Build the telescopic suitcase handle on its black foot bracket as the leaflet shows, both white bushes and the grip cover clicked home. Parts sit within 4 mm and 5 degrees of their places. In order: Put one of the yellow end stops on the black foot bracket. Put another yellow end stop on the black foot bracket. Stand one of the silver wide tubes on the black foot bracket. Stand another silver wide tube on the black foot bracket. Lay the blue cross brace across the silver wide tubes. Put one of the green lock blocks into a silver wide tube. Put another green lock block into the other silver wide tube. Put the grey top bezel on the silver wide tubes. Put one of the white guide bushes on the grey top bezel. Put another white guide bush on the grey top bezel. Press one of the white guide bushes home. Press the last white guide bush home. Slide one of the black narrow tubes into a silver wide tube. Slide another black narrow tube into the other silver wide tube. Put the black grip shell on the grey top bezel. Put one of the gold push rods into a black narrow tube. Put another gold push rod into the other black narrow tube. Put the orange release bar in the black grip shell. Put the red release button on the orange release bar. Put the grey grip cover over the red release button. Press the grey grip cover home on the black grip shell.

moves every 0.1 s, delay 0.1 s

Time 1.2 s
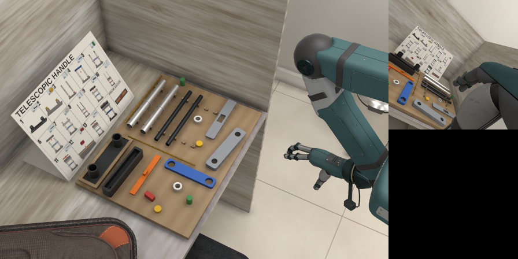C551 R577794452462588527434453559096t515488623i521606624m504606625e570698463

hold
B500500498
B500500492
B500500482
B500500473
B500500464
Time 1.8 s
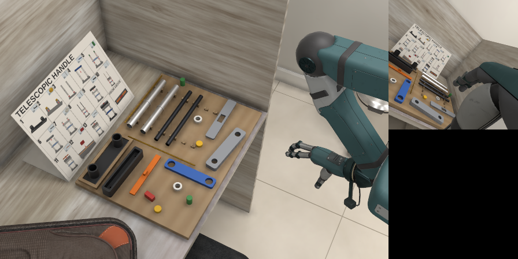C551 R579794454463588529436453561096t515488623i521606624m504606625e571698465

B500500456
B500500448
R501500501 B500500441
B500500435
B500500429
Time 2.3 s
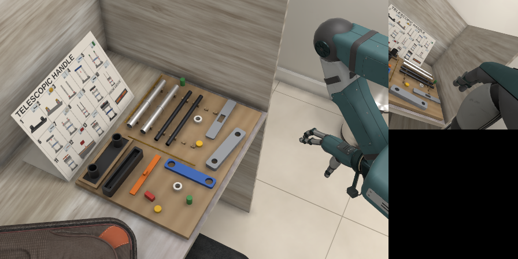C551 R589794465469588535448453572096t515488623i521606624m504606625e583698476

B500500424
R500500500500500500500 B500500419
B500500416
B500500414
B500500413
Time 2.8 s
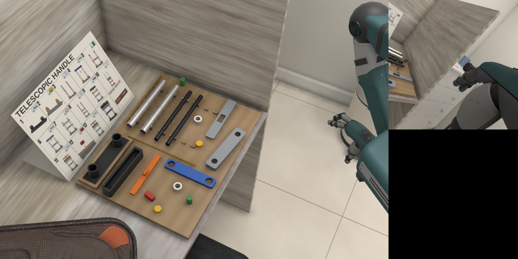C551 R610794478480588542470454583096t515488623i521606624m504606625e606698490

B500500413
B500500413
B500500414
B500500416
B500500419
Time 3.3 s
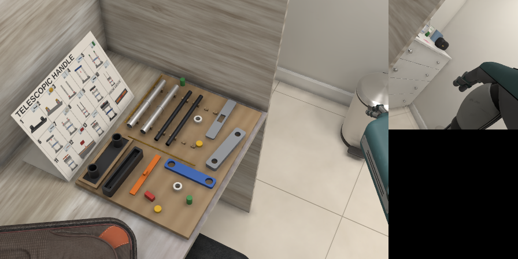C551 R635794485493588546497454588096t515488623i521606624m504606625e635698498

B500500424
B500500430
B500500435
B500500441
B500500449
